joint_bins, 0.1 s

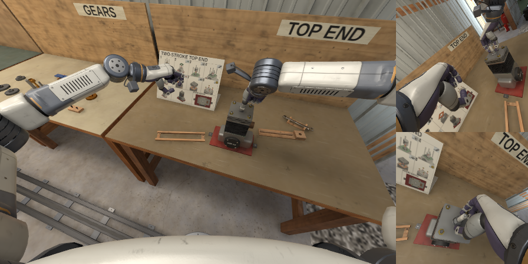R joints 108 44 -111 110 60 -75 106, 591 -191 244, 8 14 -99, 86 -51 0, 19, tips 15 23 124, 16 70 126, 7 43 74, -10 40 66, -21 39 59. L joints 81 46 -80 89 122 -34 -42, 639 84 292, 22 -45 -87, -38 78 -50, 10, tips 18 -29 106, 18 -65 108, 6 -44 74, -10 -40 66, -21 -39 59. Torso joints 766. Base. Head 0 50. Camera 126 0 632, 64 0 -77, 0 -100 0

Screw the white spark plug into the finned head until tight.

132 135 124 124 143 153 83 52 128 128 128 128 128 128 128 128 128 128 128 128 128 128 128 129 128 128 128 128 127 128 28 128 128 128 128 128 128 128 128 128 128 128 128 128 128 128 126 128 128 128 128 128
